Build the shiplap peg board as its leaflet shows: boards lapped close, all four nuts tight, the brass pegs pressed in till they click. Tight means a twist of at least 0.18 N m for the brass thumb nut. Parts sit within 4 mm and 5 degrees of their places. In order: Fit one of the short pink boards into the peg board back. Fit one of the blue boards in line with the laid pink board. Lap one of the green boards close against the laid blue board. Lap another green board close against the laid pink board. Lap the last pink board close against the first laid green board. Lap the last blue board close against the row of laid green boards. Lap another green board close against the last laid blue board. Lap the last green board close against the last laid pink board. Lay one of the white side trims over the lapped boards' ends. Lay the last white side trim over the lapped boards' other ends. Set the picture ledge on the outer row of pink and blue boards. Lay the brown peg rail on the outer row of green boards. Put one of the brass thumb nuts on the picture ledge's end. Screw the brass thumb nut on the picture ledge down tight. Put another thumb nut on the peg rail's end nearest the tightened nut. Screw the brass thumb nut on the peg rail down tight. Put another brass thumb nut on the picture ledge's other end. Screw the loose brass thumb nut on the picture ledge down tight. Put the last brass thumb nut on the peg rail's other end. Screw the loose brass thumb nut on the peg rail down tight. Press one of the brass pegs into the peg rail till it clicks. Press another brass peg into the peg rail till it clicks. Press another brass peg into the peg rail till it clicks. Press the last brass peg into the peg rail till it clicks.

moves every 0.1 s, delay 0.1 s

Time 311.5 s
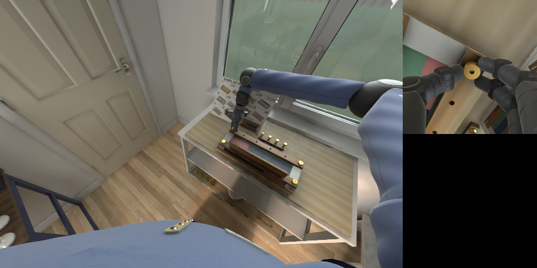C550 R559668409500600500514500599018t500479677i515521679m485518678e638559339

R500500499501450500500t500496500m500504500e498489503
R501498500500450500500i500501500
R500498500500450500500
R500498500500451500500e497489503
R500498501501450500500
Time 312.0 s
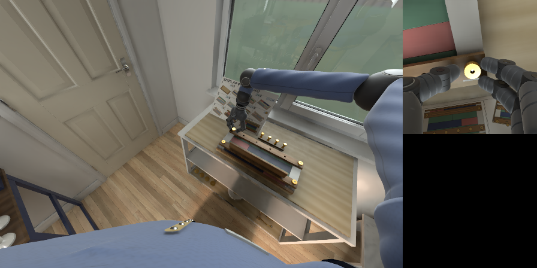C550 R560669409500600500430500571027t500474676i515525678m485524678e637552340

R499498501501450500500e496484503
R499498501500450499500
R499498501500451499500
R498500500500450500500
R498497501501449500500e493484503
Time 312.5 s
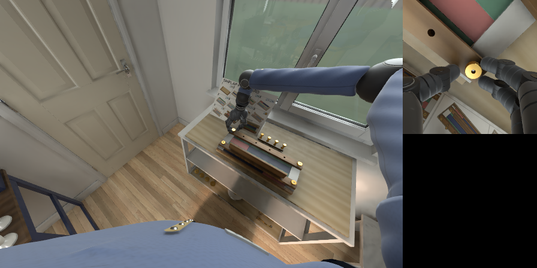C550 R560671410500600499401500489027t500474676i515525678m485524678e634546342

R498497501501449500500
R498498500500452500500
R498497500500455500500
R497499499500454500500e494493503
R497499499501451500500
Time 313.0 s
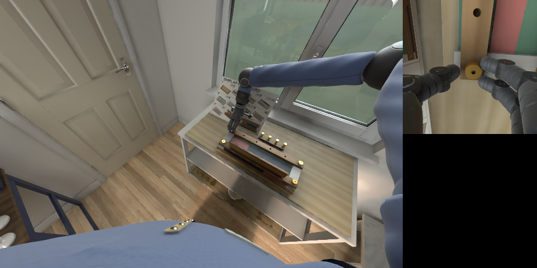C550 R560668411500600500446499416027t500474676i515525678m485524678e631536343

R497499499501449500500
R497498499501449500500
R497498499500449499500
R497498499500448499500e487480504
R498499498500448500500
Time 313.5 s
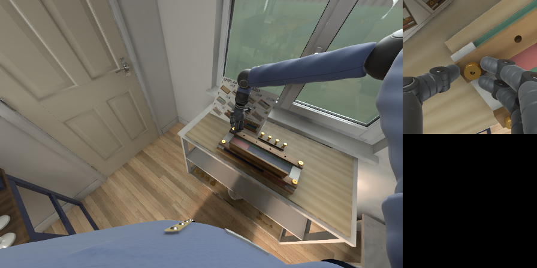C550 R559668410500600500535500406027t500474676i515525678m485524678e627529345

R499499497501448500500
R498499497501448500500e487483503
R499498498500448500500
R499498498500447500500
R499499497500446500500t500504501i500494500m500496501
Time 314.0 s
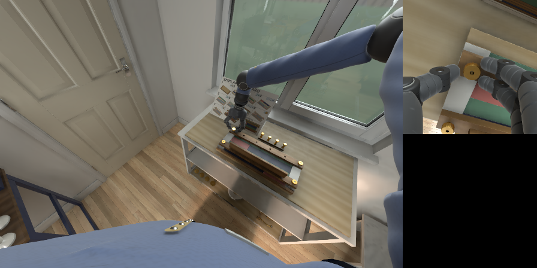C550 R558669410500600500597500474027t500474676i515524678m485524678e620518346

R500499497500445500500e482481503
R500498498500448500500t500504500i500494499m500496500
R500498498500463500500t500505500i500498500m500494500e494495501
R500498498501480500500t500506500m500494500e506509500
Rm500499500
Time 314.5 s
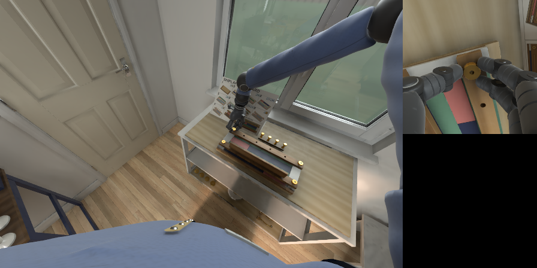C550 R559668409500600500581500559019t500479677i515520678m485520678e613509347

R499499499500498500500t500502499i500496499m500498499
Rt500505497i500493498m500496498
Rt500508496i500491497m500493497
hold
Ri500491497m500493498
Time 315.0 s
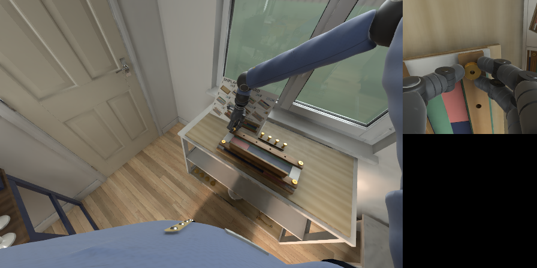C550 R559669409500600500576500565015t500481676i515519678m485517678e615510346

R499498500500512500500
R499498500500533500500t500508497
R498498501500548500500t500509497
R499499501500553500500t500510496i500491497m500493497
R499498502500553500500t500511495i500490496m500492497
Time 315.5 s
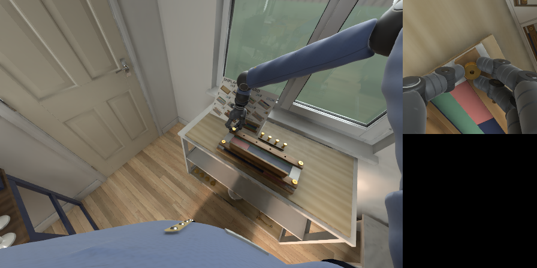C550 R558668409500600500598500520014t500481676i515518678m485517678e619515346

R499498502500552500500t500512495
R499498502500552500500e510520499
R500498502500552500500
R500498502500552500500
R501497502500552500500
